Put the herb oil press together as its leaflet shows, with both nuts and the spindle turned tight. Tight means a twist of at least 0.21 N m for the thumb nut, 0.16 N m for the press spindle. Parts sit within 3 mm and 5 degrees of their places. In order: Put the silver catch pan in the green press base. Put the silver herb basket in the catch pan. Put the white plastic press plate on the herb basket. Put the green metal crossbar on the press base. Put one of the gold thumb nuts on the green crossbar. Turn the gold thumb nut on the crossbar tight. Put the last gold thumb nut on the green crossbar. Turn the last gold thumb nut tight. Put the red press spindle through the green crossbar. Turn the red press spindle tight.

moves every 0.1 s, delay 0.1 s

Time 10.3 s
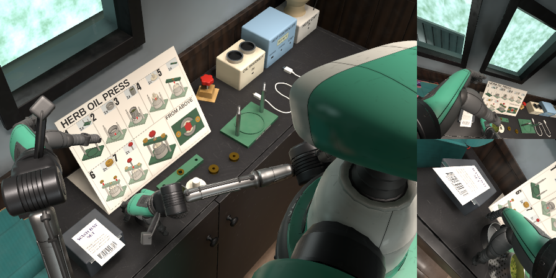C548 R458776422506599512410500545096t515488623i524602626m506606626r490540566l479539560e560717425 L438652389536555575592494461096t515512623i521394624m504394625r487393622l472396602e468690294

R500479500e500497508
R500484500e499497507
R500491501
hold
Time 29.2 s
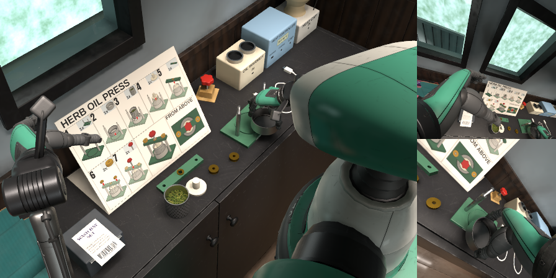C548 R543771510508599511421500562082t515500625i524598627m506596625r490542556l478541551e620677454 L438652389536555575592494461096t515512623i521394624m504394625r487393622l472396602e468690294

hold
hold
hold
R495500503
R489502507t500528499r500501499
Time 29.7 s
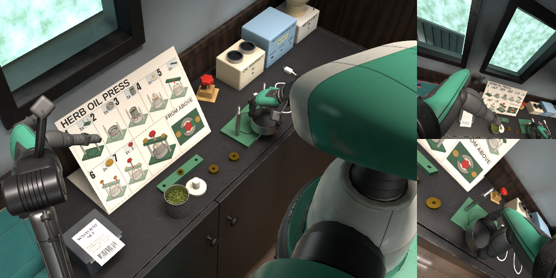C548 R543771510508599511422500562082t515500625i524598627m506596625r490542556l478541551e620678454 L438652389536555575592494461096t515512623i521394624m504394625r487393622l472396602e468690294

R482503512
R479504514
R479504514
R482505512499500501500
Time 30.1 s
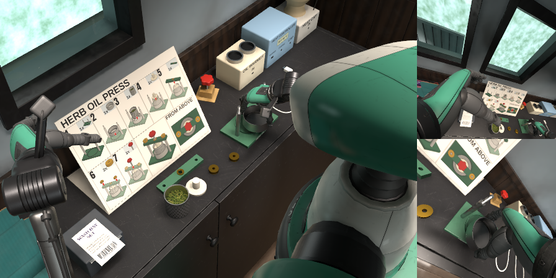C548 R535773516509599511422500562082t515500625i524598627m506596625r490543556l478541551e612682457 L438652389536556575592494461096t515512623i521394624m504394625r487393622l472396602e468690294

R488506507
R495507503
R499508500
R501506500
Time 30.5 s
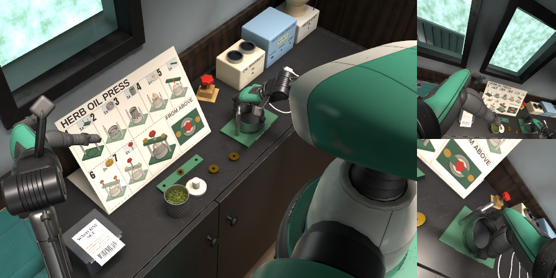C548 R532776517508599510422500562082t515500625i524598627m506596625r490543556l478541551e608686457 L438652389536555575592494461096t515512623i521394624m504394625r487393622l472396602e468690294

R500502500
R500501499
hold
hold
hold
